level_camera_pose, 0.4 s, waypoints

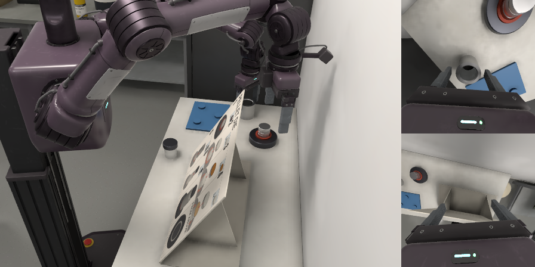R 177 507 749, 0 100 0, 11 0 -99, 110. L 174 770 1205, 0 100 0, -72 0 -69, 78. Base. Camera 830, 0 60 80, 100 0 0
R544627437500600500511500401110 L544692551500600500428500431078 B500500500

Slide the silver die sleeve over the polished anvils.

L543695551500600500428500431046
